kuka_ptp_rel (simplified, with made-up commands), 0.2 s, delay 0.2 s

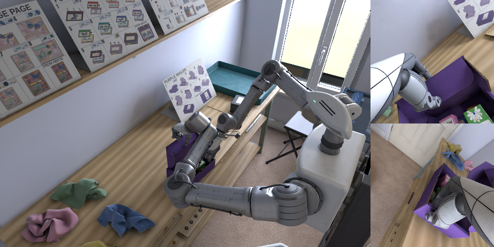R joints 91 54 -129 106 -1 5 72, 569 -117 46, 11 -2 -99, 13 99 0, 0, tips 17 41 134, 17 59 136, 7 48 68, -11 47 60. L joints 69 28 -64 101 35 -86 74, 694 -28 182, 6 0 -100, -99 13 -6, 17, tips 14 -24 134, 17 -68 136, 7 -47 80, -11 -44 71. Torso joints 717. Base. Camera 36 859 1172, 46 -64 -62, -82 -58 -1

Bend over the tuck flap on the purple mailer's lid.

R: PTP_REL {A1 0.09, A2 0.03, A3 -0.04, A4 0.07, A5 0.00, A6 0.00, A7 0.03}
L: PTP_REL {A1 0.68, A2 0.36, A3 -0.71, A4 -0.24, A5 0.59, A6 0.64, A7 0.43}
L: GRIP(0.0)
L: SET_thumb({thumb_x 0.3, thumb_y -1.1, thumb_z -0.6})
L: SET_index({index_x 0.5, index_y 2.7, index_z -0.7})
L: SET_middle({middle_x 0.0, middle_y -0.1, middle_z -0.9})
L: SET_ring({ring_x 0.0, ring_y 0.0, ring_z -1.0})
